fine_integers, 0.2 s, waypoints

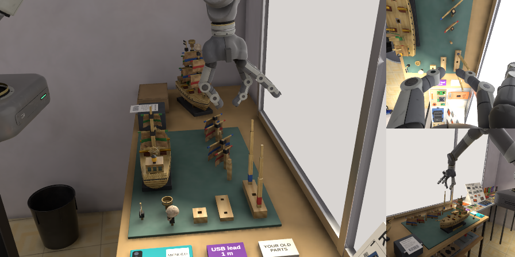R 652 119 297, 7 1 -100, 99 12 7, 24, tips 0 -25 176, 30 124 157, 0 22 178, -30 124 157. Base. Camera 598 -830 668, -4 90 -43, 100 3 -3
65201,11864,29691,20520,23221,793,2368,0,-2463,17581,3034,12439,15721,0,2235,17811,-3034,12436,15688,0,0,0

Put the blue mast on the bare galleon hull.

69578,11237,28386,20186,23834,726,2269,0,-2408,17573,3034,12389,15750,0,2186,17806,-3034,12369,15754,63,1,0
